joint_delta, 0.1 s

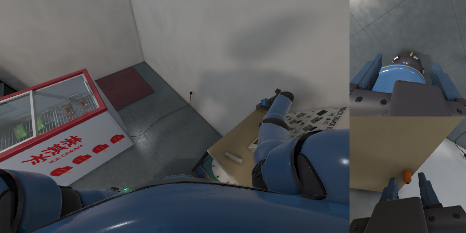R joints 50 51 35 12 -65 150, 565 -725 873, 38 -16 -91, 39 92 0, 40. L joints 80 0 47 0 -47 0, 121 452 502, 0 0 -100, 98 -18 0, 94. Torso joints 669. Base. Camera 100 -8 1582, 54 -6 -84, -11 -99 0

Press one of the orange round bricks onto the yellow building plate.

R500499502500499500466 B500500500
